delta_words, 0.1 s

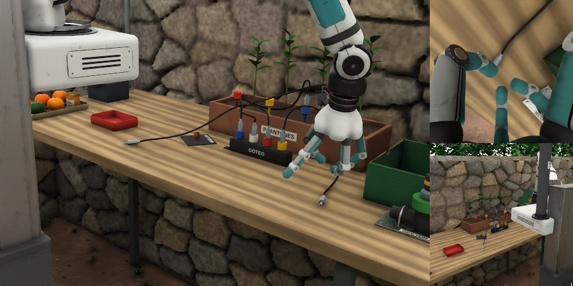R 268 390 1002, -2 98 20, 73 15 -66, 26, tips 0 -21 133, 113 -37 129, 13 17 133, -12 17 133, -112 -37 130. Base. Camera 476, 1 33 95, 100 -4 0

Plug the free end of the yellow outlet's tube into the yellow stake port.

R left 13 down 24 near 21 tipnear 7 ccw 15 tipright 3 close 1t500499500i501499499m500500500r500500500l498500498
